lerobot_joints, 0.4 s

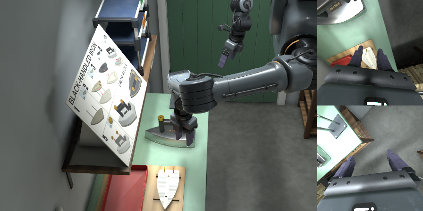R joints 0 100 -48 142 -31 -37 -33, 245 -370 976, 27 0 -96, -47 -87 -13, 94. L joints 93 27 -121 107 -60 -6 -138, 416 135 961, 0 0 -100, -81 59 0, 42. Torso joints 627. Base. Camera 327 1313 2178, 11 -74 -66, -99 -10 -6
{"right_j1.pos": -0.4, "right_j2.pos": 100.4, "right_j3.pos": -48.5, "right_j4.pos": 141.9, "right_j5.pos": -31.3, "right_j6.pos": -36.7, "right_j7.pos": -33.4, "right_grip.pos": 100, "left_j1.pos": 93.0, "left_j2.pos": 26.7, "left_j3.pos": -121.3, "left_j4.pos": 106.8, "left_j5.pos": -60.3, "left_j6.pos": -5.6, "left_j7.pos": -138.1, "left_grip.pos": 45, "t1.pos": 626.9, "forward.pos": 0.0, "left.pos": 0.0, "turn_left.pos": 0.0}

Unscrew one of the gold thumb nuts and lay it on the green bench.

{"right_j1.pos": -0.4, "right_j2.pos": 100.3, "right_j3.pos": -48.4, "right_j4.pos": 141.9, "right_j5.pos": -31.5, "right_j6.pos": -36.8, "right_j7.pos": -33.3, "right_grip.pos": 100, "left_j1.pos": 93.1, "left_j2.pos": 26.7, "left_j3.pos": -121.4, "left_j4.pos": 106.7, "left_j5.pos": -60.3, "left_j6.pos": -5.5, "left_j7.pos": -138.2, "left_grip.pos": 45, "t1.pos": 626.9, "forward.pos": 7.9, "left.pos": -101.0, "turn_left.pos": 0.3}
